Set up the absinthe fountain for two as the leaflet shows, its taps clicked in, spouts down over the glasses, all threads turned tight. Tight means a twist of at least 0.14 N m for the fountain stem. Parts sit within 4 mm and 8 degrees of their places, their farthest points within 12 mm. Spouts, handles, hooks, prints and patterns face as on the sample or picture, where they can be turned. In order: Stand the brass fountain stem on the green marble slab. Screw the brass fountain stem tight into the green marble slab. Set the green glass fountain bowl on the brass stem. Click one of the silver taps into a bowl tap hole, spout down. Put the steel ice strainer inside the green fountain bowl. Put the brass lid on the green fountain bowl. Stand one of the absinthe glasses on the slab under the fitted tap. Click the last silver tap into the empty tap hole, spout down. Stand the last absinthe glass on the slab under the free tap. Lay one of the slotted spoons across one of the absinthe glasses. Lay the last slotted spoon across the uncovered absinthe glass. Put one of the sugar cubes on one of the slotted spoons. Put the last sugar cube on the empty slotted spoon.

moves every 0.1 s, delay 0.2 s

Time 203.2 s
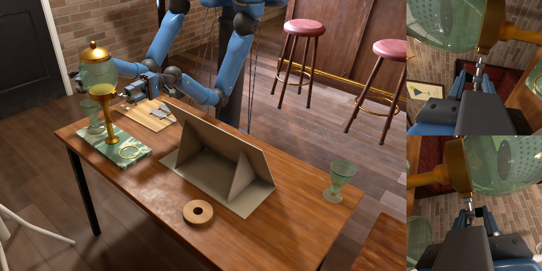C536 R385639514501500400500400500038e431670629 L432639498436500423500600500038e521686582

L495499502
L496499502
hold
hold
hold
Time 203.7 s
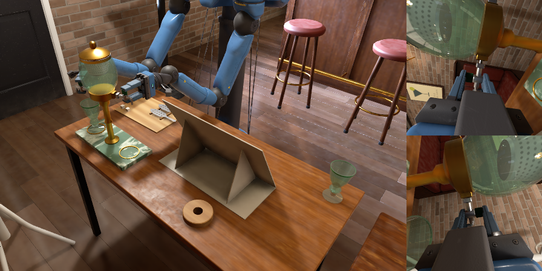C536 R385639514500500400500400500038e432670629 L429639499436500423500600500038e520686581

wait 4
L499499501
L498499502
R502500500 L496499502
R503500499 L495499503
R506500499 L494499503
R508500498 L493499504
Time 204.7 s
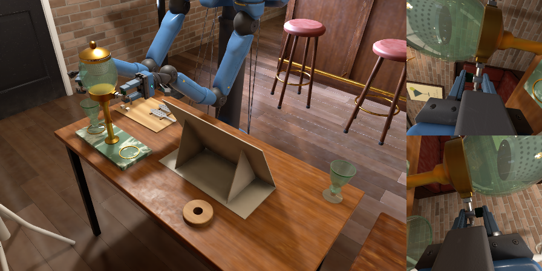C536 R385639514500500400500400500038e432670629 L428639499436500423500600500038e519686581

R509500496 L492499504
R511500496 L492499504
hold
hold
L492499505
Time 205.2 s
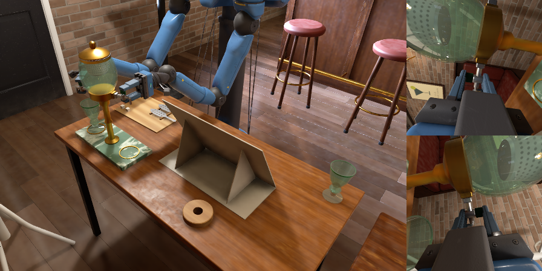C536 R385639514498500400500400500038e432671629 L428639499438500422501600500038e518685582

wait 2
R508500496 L494499504
R505500497 L497499503
R502500499 L499499502
R499500500 L501499501
L502499501
